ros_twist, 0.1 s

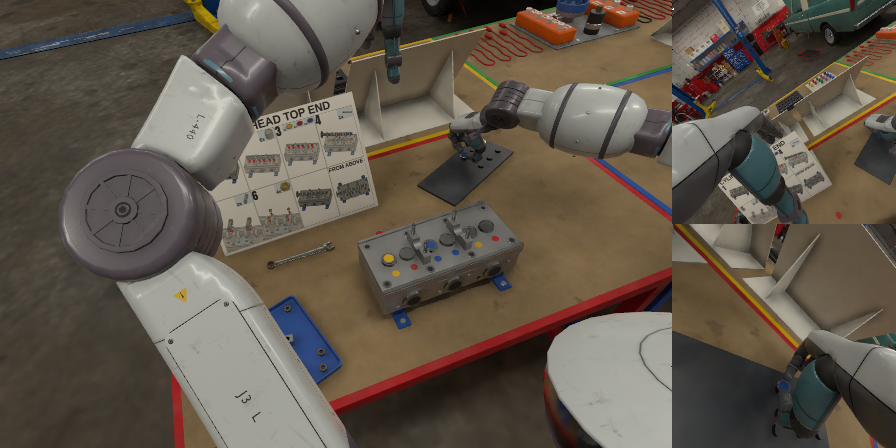R 932 -344 21, 2 -16 -99, 99 13 0, 7, tips 24 37 133, 27 75 135, 9 54 87. L 804 -16 438, 0 0 -100, -100 0 0, 119, tips 22 14 152, 30 -130 154, 6 -130 154. Base. Camera 169 248 752, 66 -16 -73, -32 -94 -9

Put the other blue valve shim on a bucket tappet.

right_twist: {linear: {x: 0.000, y: 0.000, z: 0.000}, angular: {x: 0.00, y: 0.00, z: 0.00}}
right_gripper: {position: 0.000}
right_thumb: {thumb_x: 0.000, thumb_y: 0.000, thumb_z: 0.000}
right_index: {index_x: 0.000, index_y: 0.000, index_z: 0.000}
right_middle: {middle_x: 0.000, middle_y: 0.004, middle_z: -0.015}
left_twist: {linear: {x: 0.000, y: 0.000, z: 0.000}, angular: {x: 0.00, y: 0.00, z: 0.00}}
left_gripper: {position: 0.119}
left_thumb: {thumb_x: 0.000, thumb_y: 0.000, thumb_z: 0.000}
left_index: {index_x: 0.000, index_y: 0.000, index_z: 0.000}
left_middle: {middle_x: 0.000, middle_y: 0.000, middle_z: 0.000}
cmd_vel: {linear: {x: 0.000, y: 0.000}, angular: {z: 0.00}}
